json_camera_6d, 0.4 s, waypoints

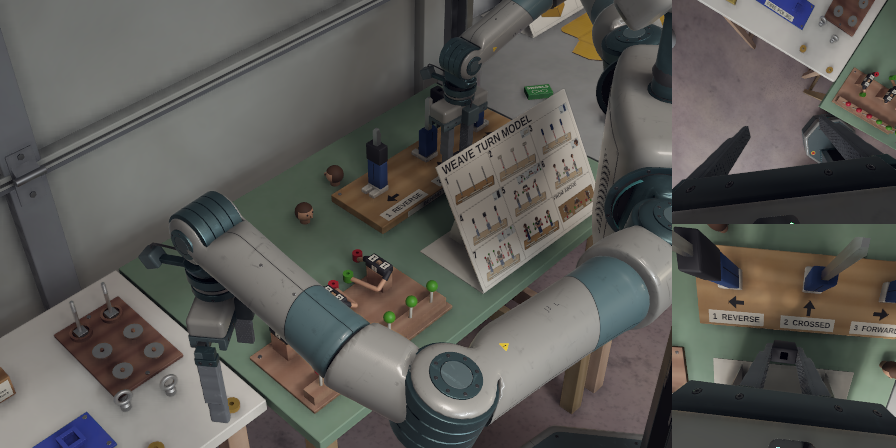R 263 -138 2077, 4 76 65, 77 -44 46, 42. L -139 201 1280, 5 76 65, 17 -65 74, 128. Base. Camera 1357, -5 -76 -65
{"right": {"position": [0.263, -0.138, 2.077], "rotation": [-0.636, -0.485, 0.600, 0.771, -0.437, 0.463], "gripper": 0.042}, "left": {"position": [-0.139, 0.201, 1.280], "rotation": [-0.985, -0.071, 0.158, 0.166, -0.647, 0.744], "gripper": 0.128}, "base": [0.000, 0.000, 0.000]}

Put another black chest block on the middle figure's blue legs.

{"right": {"position": [0.211, -0.315, 2.074], "rotation": [-0.677, -0.452, 0.581, 0.734, -0.468, 0.491], "gripper": 0.032}, "left": {"position": [-0.139, 0.201, 1.280], "rotation": [-0.985, -0.071, 0.158, 0.166, -0.647, 0.744], "gripper": 0.128}, "base": [0.000, 0.000, 0.000]}
